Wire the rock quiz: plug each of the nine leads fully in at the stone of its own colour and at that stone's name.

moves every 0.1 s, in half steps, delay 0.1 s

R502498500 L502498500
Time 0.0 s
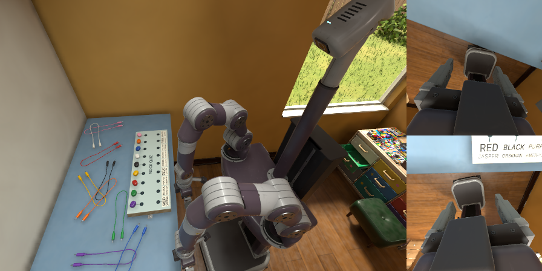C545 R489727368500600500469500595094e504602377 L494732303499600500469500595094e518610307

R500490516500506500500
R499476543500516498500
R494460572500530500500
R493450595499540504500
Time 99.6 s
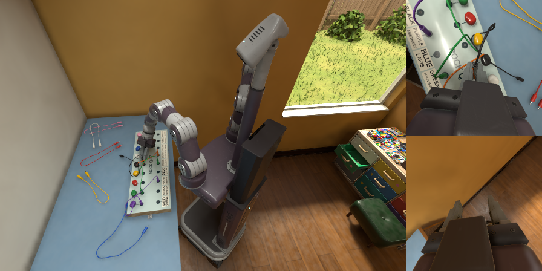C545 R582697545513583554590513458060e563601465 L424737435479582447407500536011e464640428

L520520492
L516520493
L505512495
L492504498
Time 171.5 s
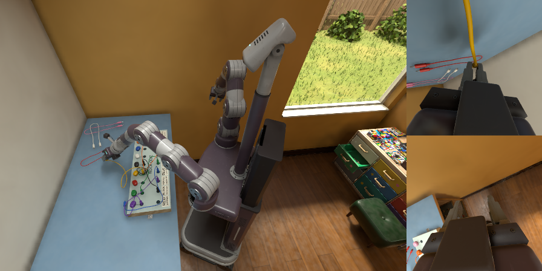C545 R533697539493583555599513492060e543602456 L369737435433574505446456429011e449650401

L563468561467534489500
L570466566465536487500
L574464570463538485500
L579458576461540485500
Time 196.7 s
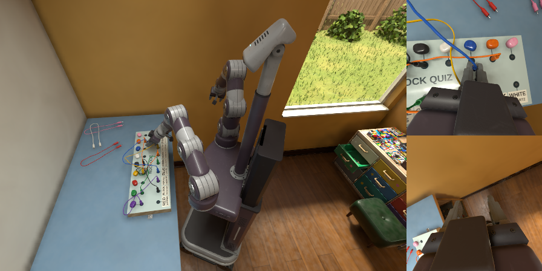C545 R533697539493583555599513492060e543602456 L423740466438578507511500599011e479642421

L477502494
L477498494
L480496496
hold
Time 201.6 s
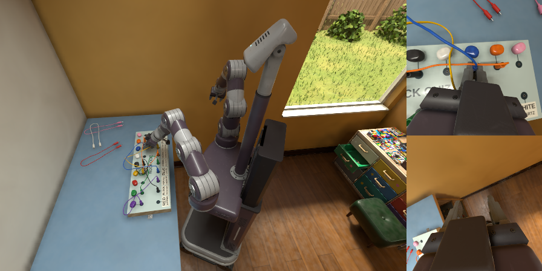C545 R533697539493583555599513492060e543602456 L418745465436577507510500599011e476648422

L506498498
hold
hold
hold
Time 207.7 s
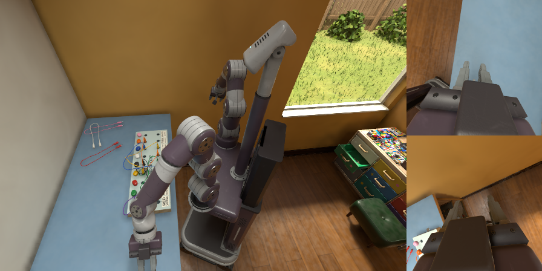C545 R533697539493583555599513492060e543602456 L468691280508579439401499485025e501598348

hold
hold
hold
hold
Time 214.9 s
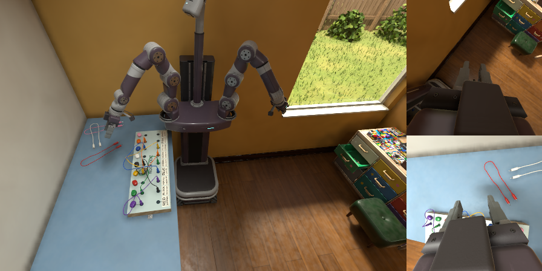C545 R378697445454583470463513592060e448602491 L639691503551578536558499419025e563598501

hold
hold
hold
hold
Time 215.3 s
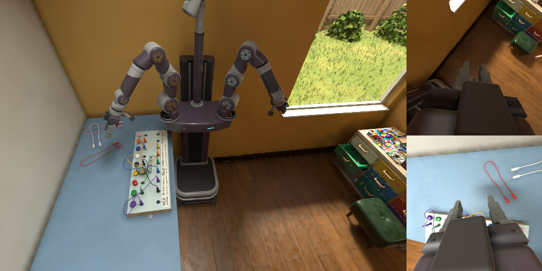C545 R378697445454583470463513592060e448602491 L639691503551578536558499419025e563598501

hold
hold
R497504505491516495500
R497510510480534491500e494498499
R495514513474546485500e489498496
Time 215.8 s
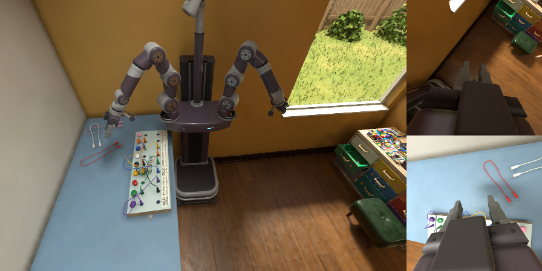C545 R378698446453583469475521594060e447602491 L639691503551578536558499419025e564598501

R494514515474552485500e483494493 Le503500499
R495514513478546486500e479490488 Le500504500
R494510510485536490500e477486487 Le497504501
R495508509489530491500
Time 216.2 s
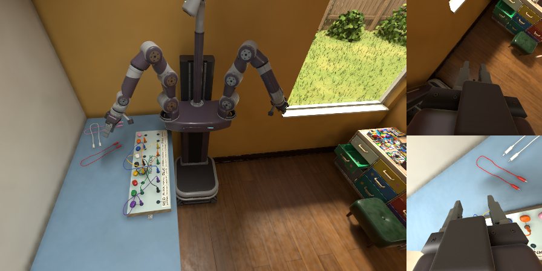C545 R377700449452583471508537593060e443600489 L639691503551578536558499419025e564598501

R495508509489528491500
R498510508490530490500
R497510510491532491500
R494514515490544490500
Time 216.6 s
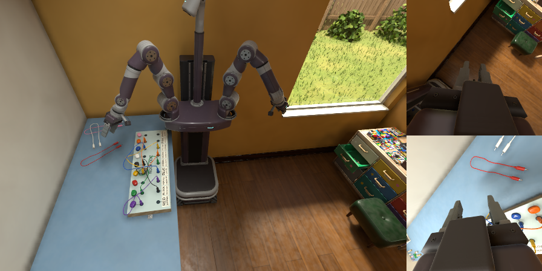C545 R376702451452584475531543585060e440599487 L639691503551578536558499419025e564598501

R492518518485554490500e490510490
R491522520483560493500e491516491 Le501498498
R492524523482560499500
R495518522483556506500
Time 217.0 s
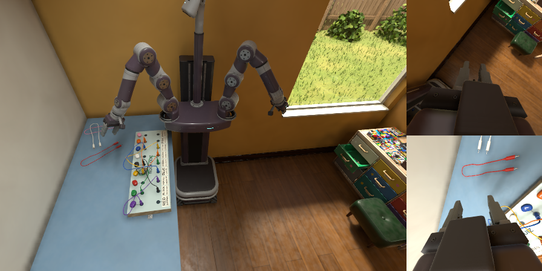C545 R374707455448584486563549560060e438602484 L639691503551578536558499419025e563598501

R493518521483552511500
R491520520480552516500
R491522520477556521500
R492520518472560526500
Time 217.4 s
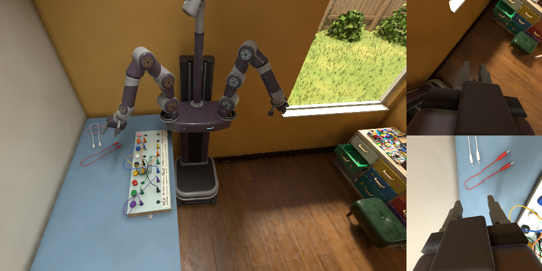C545 R373712459436577497574563524060e436606480 L639691503551578536558499419025e564598501

R494520519470562529500
R494518519466564532500
R492518518466564532500
R492518518466562532500
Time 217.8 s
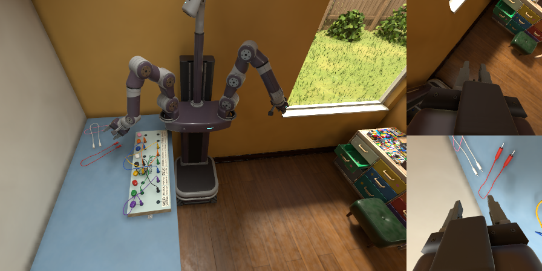C545 R371716463423562514558578476060e432615471 L639691503551578536558499419025e564598501

R493518517466562532500
R493516517467564530500
R493516517469564531500
R495516518471564532500
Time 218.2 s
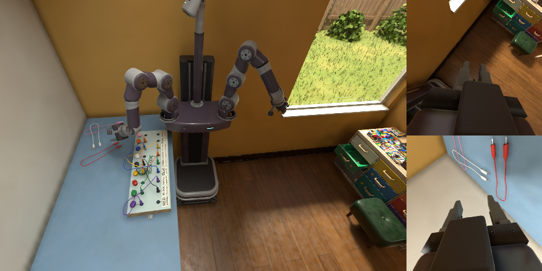C545 R369719467422550537520576438060e428625461 L639691503551578536558499419025e564598501

R496516516471564532500
R494516515471564532500
R494516515474564531500
R493516517476566530500
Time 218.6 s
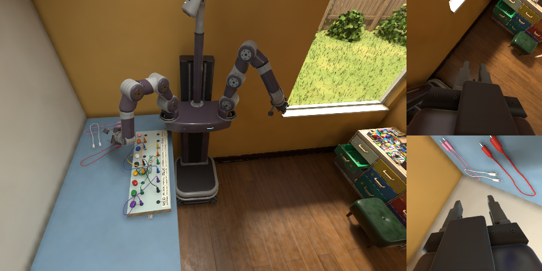C545 R368723470434544562471561426060e423634454 L639691503551578536558499419025e564598501

R493514517476568530500
R493514517479568530500
R495516518481568531500
R495516518483568530500
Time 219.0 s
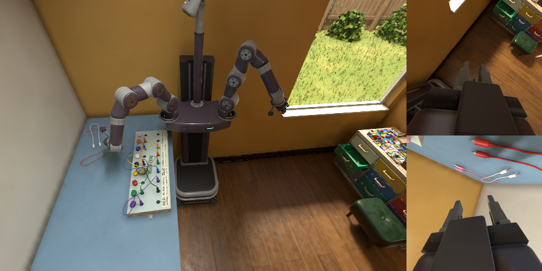C545 R367726473457543580431542441060e417640451 L639691503551578536558499419025e564598501

R495516518484570528500
R493516517485570526500
R493516517488570525500
R494516519492572523500
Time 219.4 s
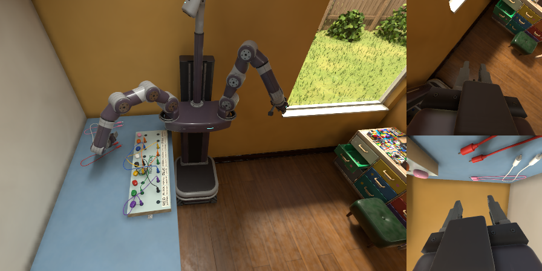C545 R366730477497548588402517488060e403651454 L639691503551578536558499419025e564598501

R494516519493572521500
R494518519494574519500
R495518518496574516500
R495520518498572512500
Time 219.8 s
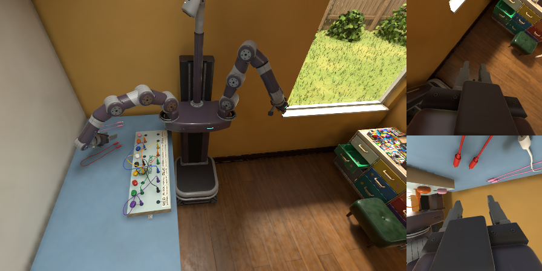C545 R364734481536553577408504540060e392662462 L639691503551578536558499419025e564598501

R496524516499568511500
R499530511498552508500
R499532506499534506500
R501520503498516503500
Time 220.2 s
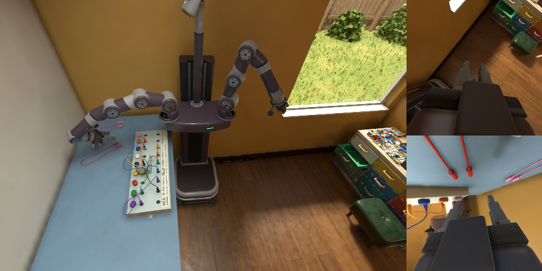C545 R363740483559557557430500572060e385674470 L639691503551578536558499419025e564598501

hold
R502498501500500500500
hold
hold
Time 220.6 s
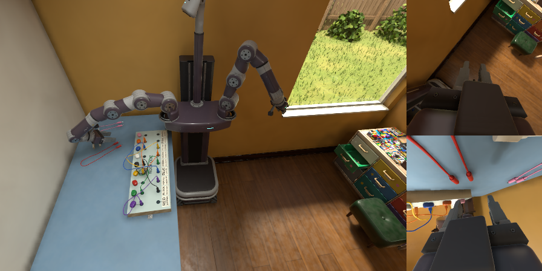C545 R363741483560557555432500574060e384675471 L639691503551578536558499419025e564598501

hold
hold
R502498497
hold
hold
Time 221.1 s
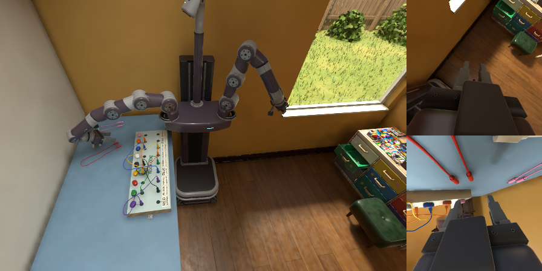C545 R363741482560557556432500573060e384675470 L639691503551578536558499419025e564598501

hold
R504518505500498500468
R510540508500496500500
R510552508500494500500
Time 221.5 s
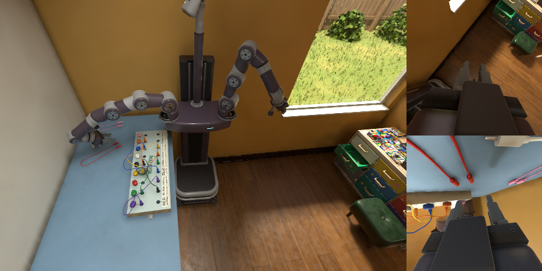C545 R364746483560557556431500573028e385678470 L639691503551578536558499419025e564598501

R504550505499494502500
R503540504
R502528501
R500516500
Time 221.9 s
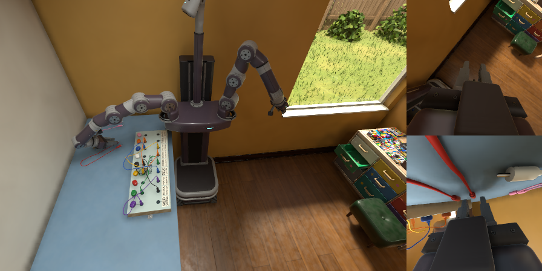C545 R364754484558557558429500571028e385684470 L639691503551578536558499419025e564598501

R502512501
R502508501
R500506500
hold
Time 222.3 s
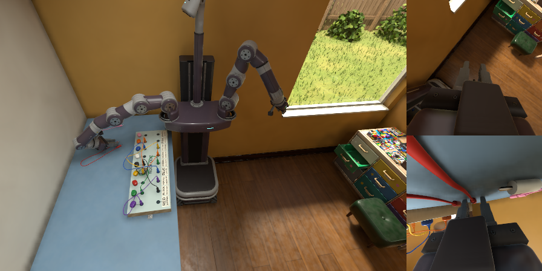C545 R364756484558557558429500571028e385687470 L639691503551578536558499419025e564598501

hold
hold
R500502500500500500472
hold
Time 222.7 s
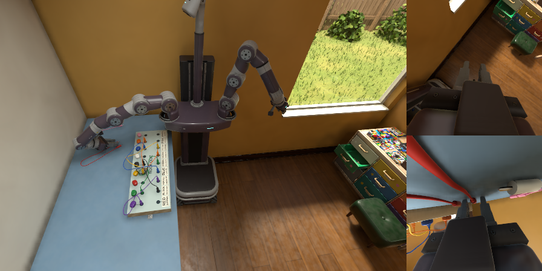C545 R364756484558557558429500571012e385687470 L639691503551578536558499419025e564598501

hold
hold
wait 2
R507476492498486495500
R512450482495472488500
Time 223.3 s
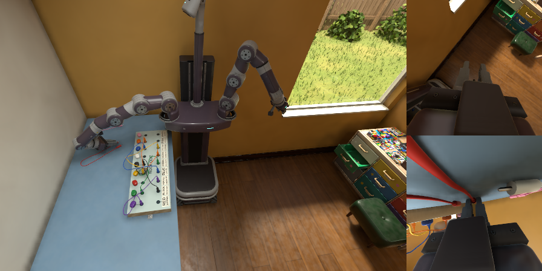C545 R365755484557556560427502568011e385685469 L639691503551578536558499419025e564598501

R519440465490454481500
R527448451486440476500
R530456441483432472500
R529462436484430471500
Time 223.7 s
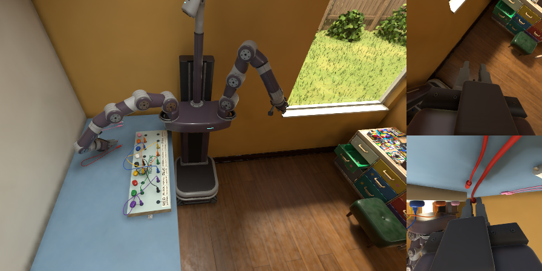C545 R369745474538555574408520533011e393669458 L639691503551578536558499419025e564598501

R530466434486430472500
R531466435489430474500
R533466441492432473500
R532466442493432471500
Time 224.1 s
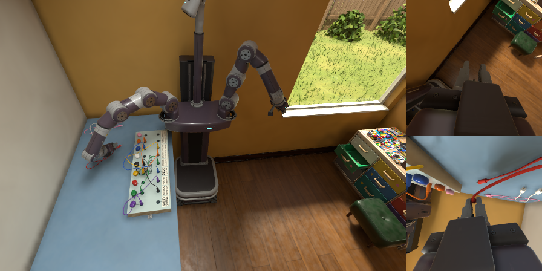C545 R375738460509557582410539482011e406657447 L639691503551578536558499419025e564598501

R531468444496430470500
R531468444498430471500
R530468446501430473500
R529468448501430473500
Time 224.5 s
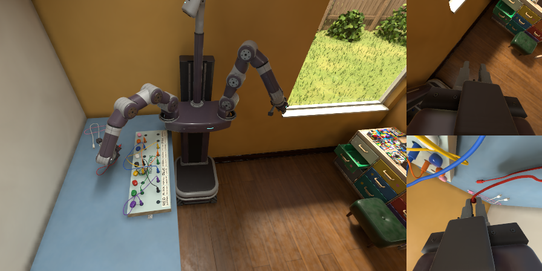C545 R382731448479559578440555442011e420646441 L639691503551578536558499419025e564598501

R526472448506430473500
R525474447507430474500
R523480446512430475500
R520484447514430476500
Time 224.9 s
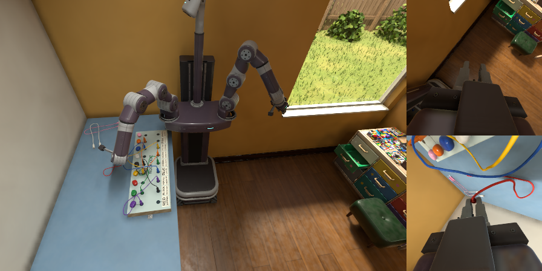C545 R387726437453562563487566426011e433638440 L639691503551578536558499419025e564598501

R518488446515428476500
R518492443516428479500
R516494442520430481500
R514496442523430483500
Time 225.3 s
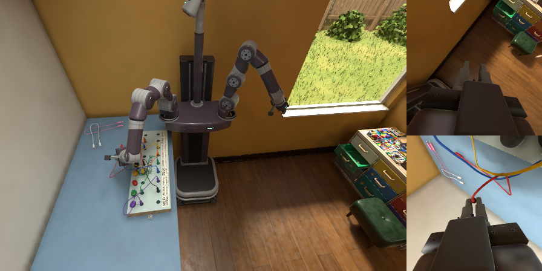C545 R391725426437563544529573438011e439634441 L639691503551578536558499419025e564598501

R513496439525430484500
R512496438527430485500
R512494438527430488500
R514494442528432490500
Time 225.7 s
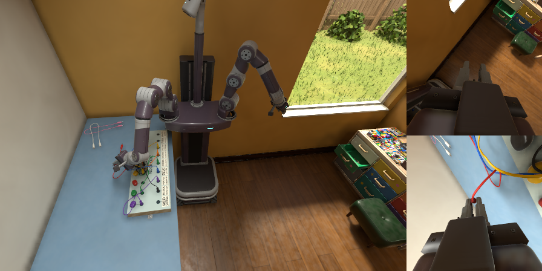C545 R394724411426565518562576482011e446631441 L639691503551578536558499419025e564598501

R519494449532432492500
R524494456535432494500
R531494469537434495500
R538494480539434496500
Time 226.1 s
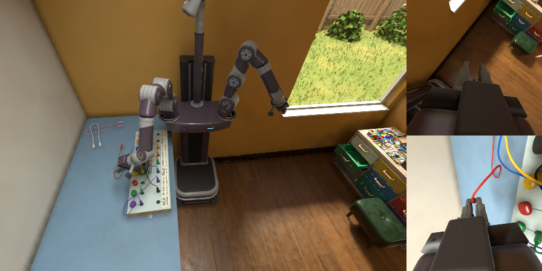C545 R399723402425566498562571533011e449628442 L639691503551578536558499419025e564598501

R547494494540436497500
R552494501539436499500
R556494506539436499500
R557496509541436500500
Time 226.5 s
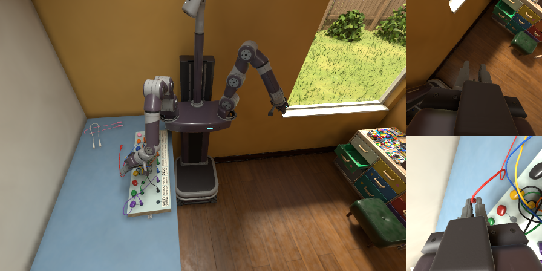C545 R410722401430569483536555576011e454623447 L639691503551578536558499419025e564598501

R557498509540436502500
R557502509537436503500
R554506505537436503500
R550516505539436503500
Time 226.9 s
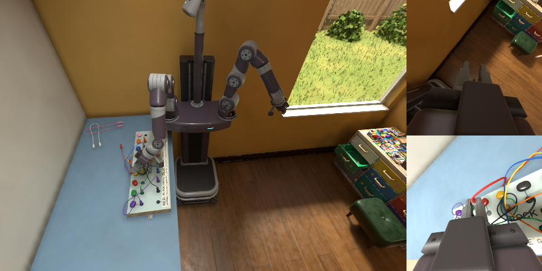C545 R422722402439574472493530595011e458618451 L639691503551578536558499419025e564598501

R542542503542442503500
R532566500540454502500
R518570496530472500500
R506556497518488501500
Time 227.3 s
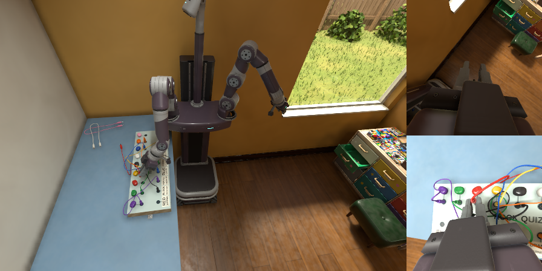C545 R429734402447581475461503592011e459623444 L639691503551578536558499419025e564598501

R500530500
R499508502503500499500
hold
hold
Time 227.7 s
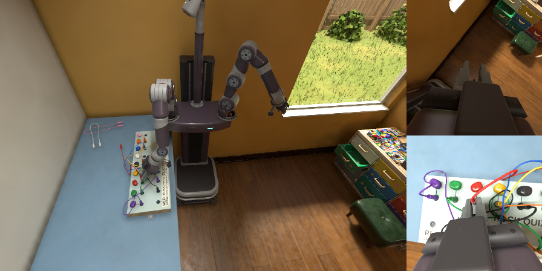C545 R429738402447582477460500592011e459626441 L639691503551578536558499419025e564598501

hold
hold
hold
R498500503
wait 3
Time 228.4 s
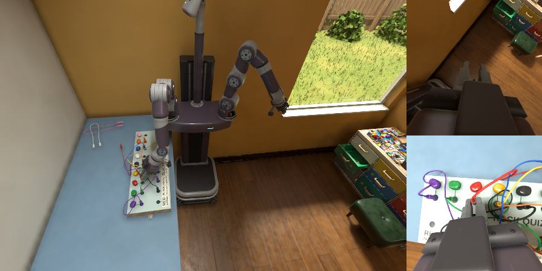C545 R429738402447582477460500592011e459626441 L639691503551578536558499419025e564598501

R498508499
R498518499
R498520499
R498514499
R499512502
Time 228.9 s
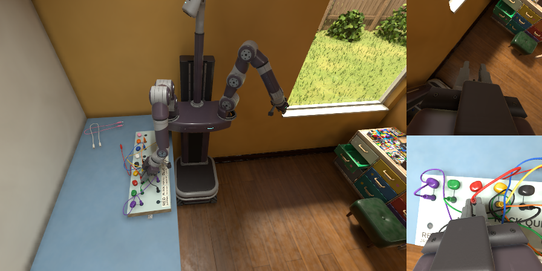C545 R429741402447582477460500592011e459629439 L639691503551578536558499419025e564598501

R499510502
R499510502
R499512502
hold
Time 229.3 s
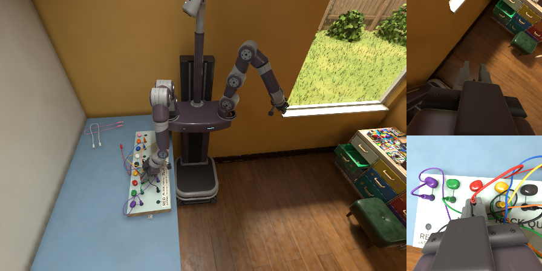C545 R429742402446581476460500592011e459631439 L640691503551578536558499419025e564598501

hold
R499504502
R499496502
R499494502
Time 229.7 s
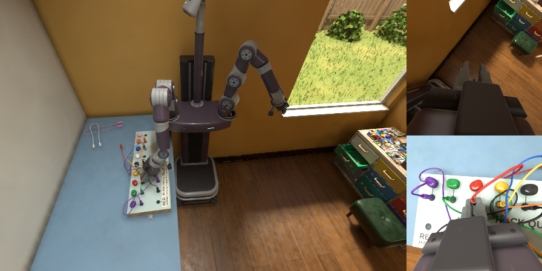C545 R429743402447582477460500592011e459630439 L639691503551578536558499419025e564598501

hold
R503502504
R501506503
R499510502
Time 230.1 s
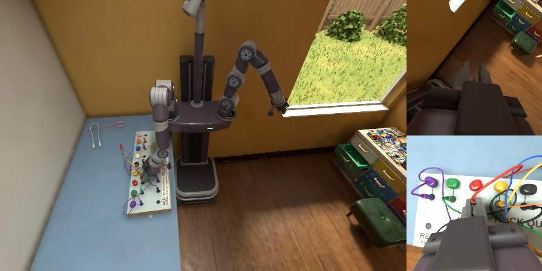C545 R429742402447582477460500592011e459630439 L639691503551578536558499419025e564598501

R499510502
hold
hold
hold
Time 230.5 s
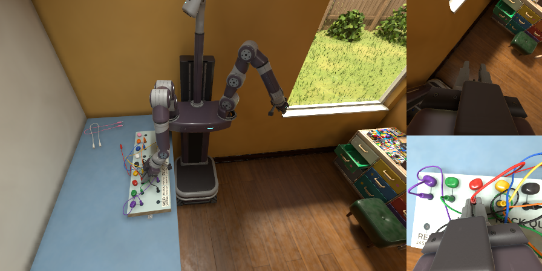C545 R429744402447582477460500592011e460631438 L639691503551578536558499419025e564598501

R499510502
R499520502
R500524500
R499524502
R499518502
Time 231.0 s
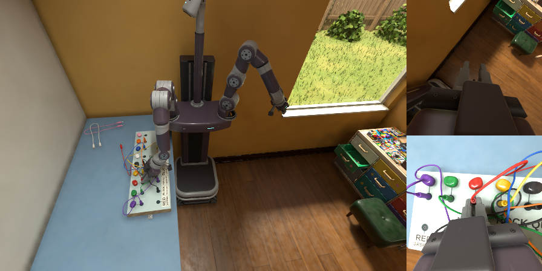C545 R429746402446581477460500592011e460634437 L639691503551578536558499419025e564598501

hold
hold
R499508502
R499500502
R499498502
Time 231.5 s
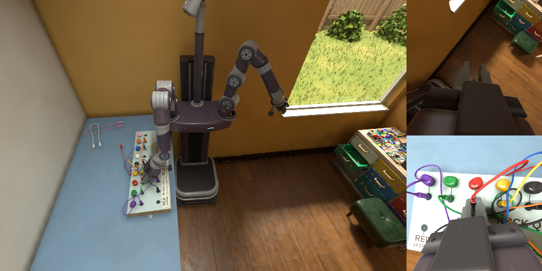C545 R429746402446581477460500592011e460633437 L639691503551578536558499419025e564598501

hold
hold
R499498502500500500514
hold
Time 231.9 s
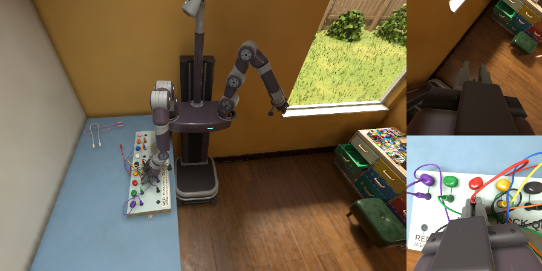C545 R429746402447582477460500592011e460633437 L639691503551578536558499419025e564598501

hold
R502498501
R507484504496498500500
R518456508491494500500
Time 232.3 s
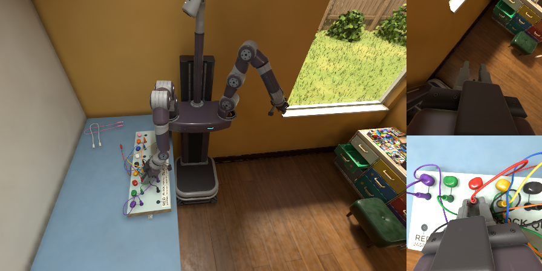C545 R429745402447582477460500592025e460632438 L639691503551578536558499419025e564598501

R524424514483496497500
R523402520471508495500
R510404524462526490500
R491426529458544486500
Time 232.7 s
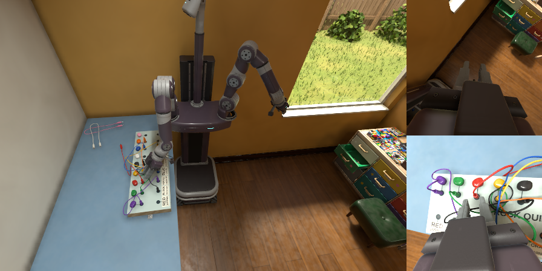C545 R434729405449578465462516591025e462618453 L639691503551578536558499419025e564598501

R476454535459558484500
R466472541461564483500
R460482544463568484506
R457488549465568485500
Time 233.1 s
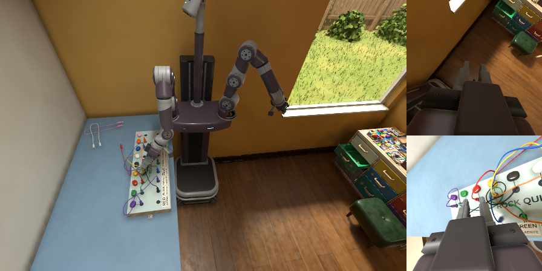C545 R429720412443574465503545589029e460614463 L639691503551578536558499419025e564598501

R456492551466568488506
R457496549466568490500
R457498549465570492505
R458498547466568495500
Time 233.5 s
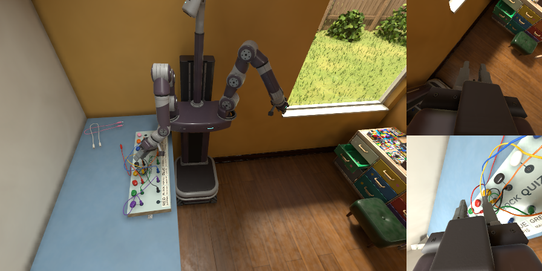C545 R420719423435572476547563562042e458614466 L639691503551578536558499419025e564598501

R457498549465568497506
R458498547464568498500
R458500547466568499505
R458500547467570502500
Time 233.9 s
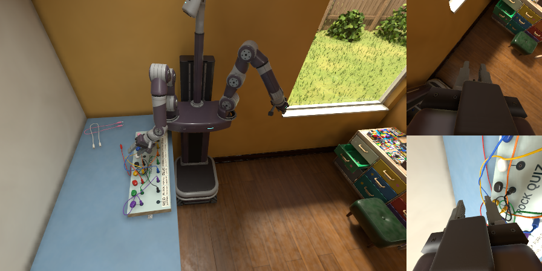C545 R412718433429570492568571515053e455616467 L639691503551578536558499419025e564598501

R459500546465570506506
R460502547466568508500
R460508547467568509500
R460516547469568510500
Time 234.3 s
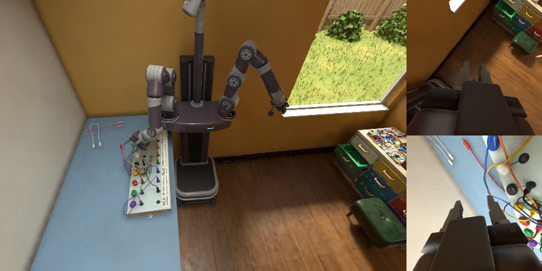C545 R403719442427568511560571463059e451618465 L639691503551578536558499419025e564598501

R459520546472570514500
R460522544472568517500
R461522545472568521500
R461522545471568523500
